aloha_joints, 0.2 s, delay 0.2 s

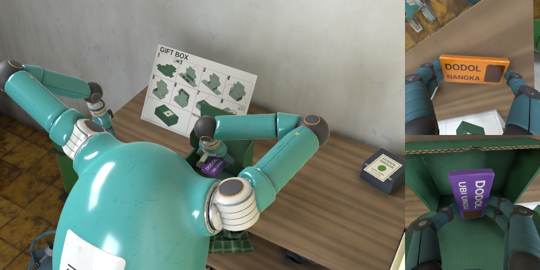R joints 115 42 -82 131 66 -89 26, 406 -5 871, 42 6 -91, -1 100 6, 48, tips 0 -34 145, 12 33 147, -12 28 146. L joints 82 113 -87 121 94 -47 -93, 377 438 776, 12 -9 -99, 51 86 -1, 111, tips 0 66 145, 12 -61 146, -12 -61 147. Torso joints 394. Base. Camera -673 -600 2032, 65 39 -65, 52 -86 0
[1.427, 1.973, -1.520, 2.117, 1.633, -0.815, -1.630, 0.88, 0.000, 0.066, 0.145, 0.012, -0.061, 0.146, -0.012, -0.061, 0.147, 2.011, 0.739, -1.428, 2.289, 1.152, -1.549, 0.450, 0.38, 0.000, -0.034, 0.145, 0.012, 0.033, 0.147, -0.012, 0.028, 0.146, 0.394, 0.000, 0.000, 0.000]

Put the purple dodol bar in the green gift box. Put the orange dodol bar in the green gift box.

[1.448, 2.014, -1.487, 2.140, 1.667, -0.860, -1.644, 0.76, 0.000, 0.057, 0.147, 0.012, -0.052, 0.147, -0.012, -0.055, 0.148, 1.979, 0.707, -1.460, 2.281, 1.096, -1.546, 0.474, 0.26, 0.000, -0.027, 0.144, 0.012, 0.026, 0.145, -0.012, 0.024, 0.146, 0.394, 0.000, 0.000, 0.000]
